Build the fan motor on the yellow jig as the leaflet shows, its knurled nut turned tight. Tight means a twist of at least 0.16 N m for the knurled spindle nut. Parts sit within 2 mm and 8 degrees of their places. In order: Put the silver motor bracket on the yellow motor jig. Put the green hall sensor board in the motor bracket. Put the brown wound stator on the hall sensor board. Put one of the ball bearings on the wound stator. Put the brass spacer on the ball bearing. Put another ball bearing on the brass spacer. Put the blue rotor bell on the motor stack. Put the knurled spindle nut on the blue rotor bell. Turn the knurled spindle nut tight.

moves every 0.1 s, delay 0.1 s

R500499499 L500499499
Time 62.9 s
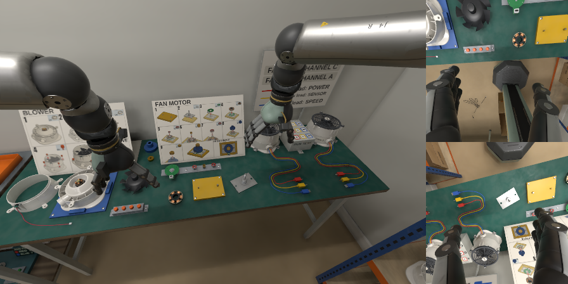C543 R547598359499600500400499499126t500425645i523574647m500574647r477574647e591510299 L440605318500600500600500501126t500576645i523426647m500426647r477426647e383511276

B504503500
B513510498
B524519497
B534527496
B541532495
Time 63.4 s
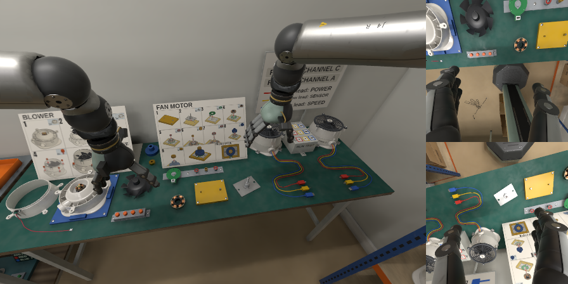C543 R546598360499600501400499499126t500425645i523574647m500574647r477574647e589511302 L439605319499600500600501501126t500576645i523426647m500426647r477426647e381511279

B544534494
B543533494
B538529495
B528522497
B516513498
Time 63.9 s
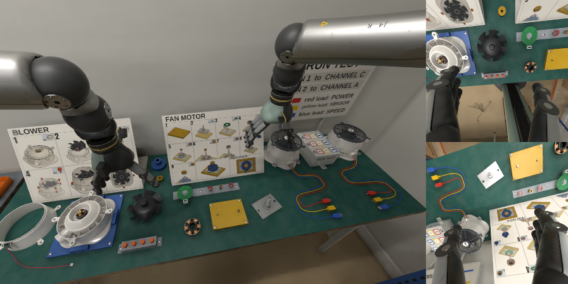C543 R547598358500600500400500499126t500425645i523574647m500574647r477574647e593510296 L440605317500600500600500501126t500576645i523426647m500426647r477426647e385511273

R504498495 L504497495
hold
hold
hold
hold
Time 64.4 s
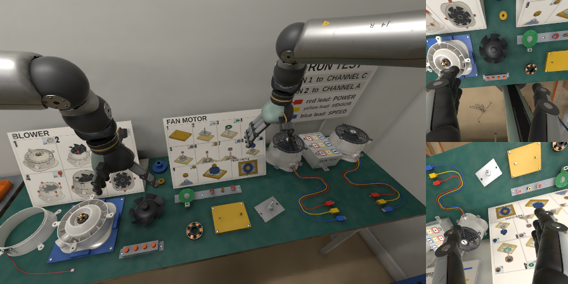C543 R547598359499600501400499499126t500425645i523574647m500574647r477574647e590510300 L440605318500600500600500501126t500576645i523426647m500426647r477426647e382511277

hold
hold
hold
hold
hold
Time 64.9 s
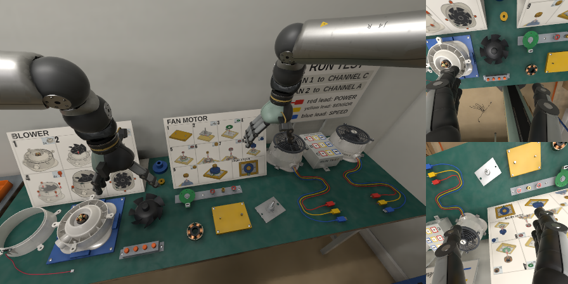C543 R547598359499600500400499499126t500425645i523574647m500574647r477574647e591510299 L440605318500600500600500501126t500576645i523426647m500426647r477426647e383511276

Li500499500r500499500
Li500493497r500493497
Li500486493r500486493
Li500476485r500476485
Li500480487r500480487
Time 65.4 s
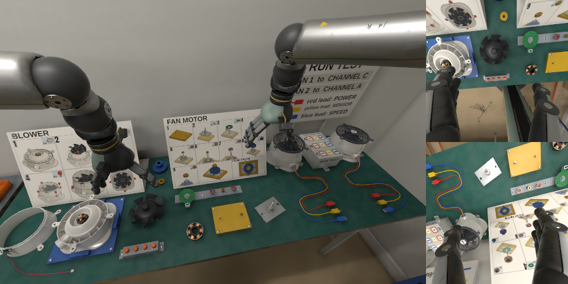C543 R547598359499600500400499499126t500425645i523574647m500574647r477574647e591510299 L440605318500600500600500501126t500576645i523417643m500426647r477417643e383511276

Li500487491r500487491
Li500493494r500493494
Li500495496r500495496
hold
Ri500501499r500501499
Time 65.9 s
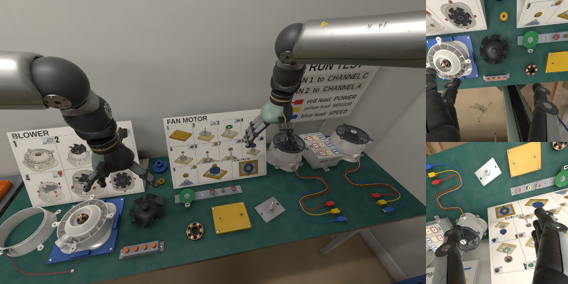C543 R547598359499600500400499499126t500425645i523574647m500574647r477574647e591510299 L440605318500600500600500501126t500576645i523399630m500426647r477399630e383511276

Ri500508497r500508497
Ri500517492r500517492
Ri500524486r500524486
Ri500519487r500519487
Ri500514489r500514489
hold
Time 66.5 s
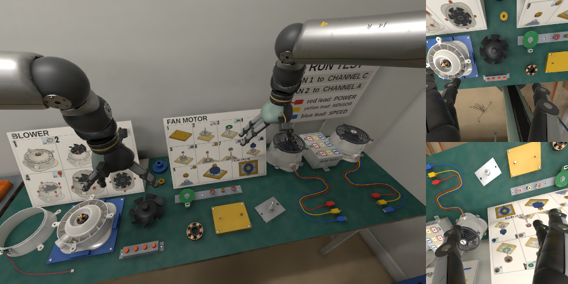C543 R547598359499600500400499499126t500425645i523595636m500574647r477595636e591510299 L440605318500600500600500501126t500576645i523397629m500426647r477397629e383511276

hold
hold
R501502496500498500500t500503500i500501499m500498500r500501499 L496501500500496500500t500497500m500503500
R501505494500497500500t500506500m500494500 L489504500500490500500t500494500m500506500
R501506493500497500500t500509500m500491500 L480508501500482500500t500491500m500509500
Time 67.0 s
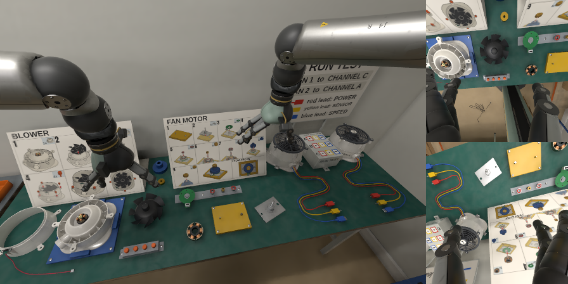C543 R547599359499600500400499498126t500425645i523602629m500573647r477602629e591510299 L439605318500600500600500504126t500575645i523397629m500427647r477397629e382511276

R502507492500496500500t500511500m500489500 L471511503500475500500t500490500m500510500
R503511489500493500500t500510500m500489500 L465513505500470500500t500490500m500511500
R503515485500490500500t500508500m500489500 L464514505501468500500t500492500m500511500e483517488
R504518483500490500500t500506499m500489499 L463515504501467501500t500493500m500511500e484516487
R504518482500490500500t500506499m500489499 L463515504500467501500t500494500m500511500e485517488
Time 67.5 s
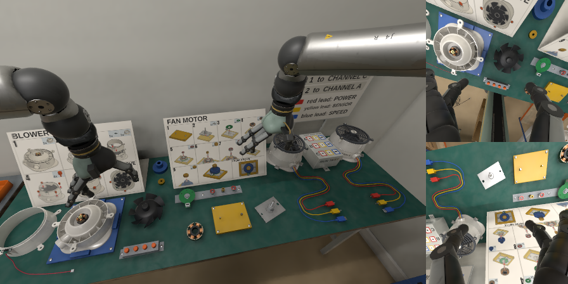C543 R548605354500600500401500486102t500438646i523602629m500558647r477602629e595512298 L423612320500600500587500550102t500562646i523397629m500442647r477397629e373520270

R505519481500489500500t500506500m500489500 L463515504500467500500t500494499m500511500e487518489
R505520481500488500500t500507500m500489500 L465515504500469500500t500493499m500511500e489516490
R505520481500488500500t500508500m500489500 L470515503500474501500t500492499m500511500e492513493
R505520482500489500500t500509500m500488500 L478513502500480501500t500492500m500512500e494511496
R505520482500489501500t500509500m500488500e511513500 L487511502501488501500t500491500m500512500e497507499
